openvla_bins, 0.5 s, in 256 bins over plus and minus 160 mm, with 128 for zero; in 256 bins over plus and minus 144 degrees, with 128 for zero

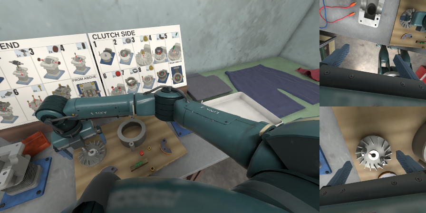R -272 157 469, 0 71 71, 85 -36 37, 110. L -406 98 161, 0 71 70, 93 -26 27, 110. Base. Camera 1310, 0 -71 -70

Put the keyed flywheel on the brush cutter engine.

129 149 148 128 128 128 255 128 128 128 128 128 128 255 128 128 128
